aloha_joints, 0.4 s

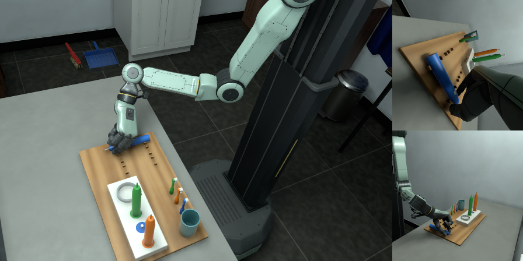R joints 27 9 88 48 -87 -127, 592 -84 872, 57 -1 -82, 1 100 -1, 12, tips 20 34 148, 21 78 150, 8 53 89, -13 48 79. Torso joints 749. Camera 814 651 1836, -41 -53 -74, -87 47 15
[0.476, 0.160, 1.534, 0.832, -1.514, -2.215, 0.10, 0.020, 0.034, 0.148, 0.021, 0.078, 0.150, 0.008, 0.053, 0.089, -0.013, 0.048, 0.079, 0.749]

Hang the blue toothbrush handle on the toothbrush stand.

[0.476, 0.160, 1.529, 0.831, -1.510, -2.218, 0.00, 0.020, 0.041, 0.148, 0.021, 0.069, 0.149, 0.008, 0.053, 0.089, -0.014, 0.049, 0.079, 0.749]
